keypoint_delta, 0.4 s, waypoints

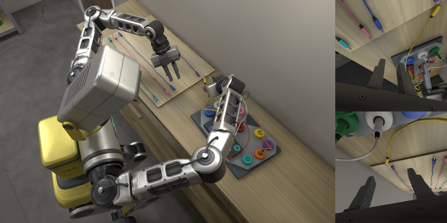R 179 815 617, -16 76 63, -89 16 -42, 62. L 19 803 652, 38 83 -42, 92 -39 5, 24. Base. Camera 928, -1 86 51, 100 1 0

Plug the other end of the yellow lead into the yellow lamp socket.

R460570552486479520476452540 L439525565511487491513477465 B500500500
